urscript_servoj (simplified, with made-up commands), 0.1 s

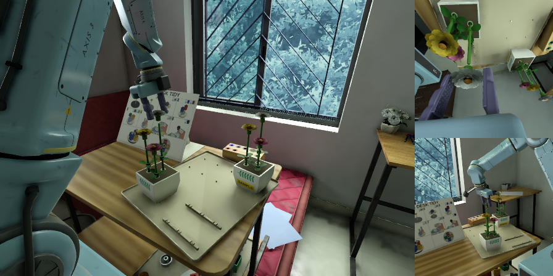R joints 1 24 36 102 -51 77 116, 495 164 1058, 5 -22 -98, 100 0 5, 47. Torso joints 514. Camera 42 -266 1232, 79 47 -40, 52 -86 0
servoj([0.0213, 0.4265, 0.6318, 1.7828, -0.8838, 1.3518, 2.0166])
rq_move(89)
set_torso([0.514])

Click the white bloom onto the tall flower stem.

servoj([0.0187, 0.4290, 0.6308, 1.7955, -0.8860, 1.3252, 2.0322])
rq_move(121)
